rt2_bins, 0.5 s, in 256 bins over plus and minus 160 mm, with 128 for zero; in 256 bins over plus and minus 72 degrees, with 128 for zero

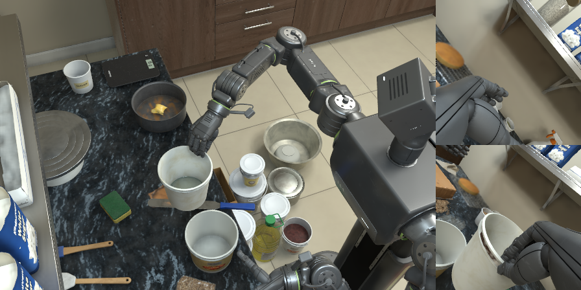R 433 -289 308, 24 16 -96, 82 49 29, 0, tips 13 34 104, 16 45 105, 4 45 105, -11 48 102, -23 41 92. L 499 73 346, 65 -76 1, -75 -64 13, 81, tips 13 10 103, 18 -89 104, 3 -89 105, -11 -90 102, -24 -88 86. Camera 661 390 1255, -23 -57 -79, -93 36 1

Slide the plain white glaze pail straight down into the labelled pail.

0 121 197 127 129 129 156 255 128 128 128 128 128 128 128 128 128 128 128 128 128 128 128 128 128 128 128 128 128 0 128 128 128 128 128 128 128 128 128 128 128 128 128 128 128
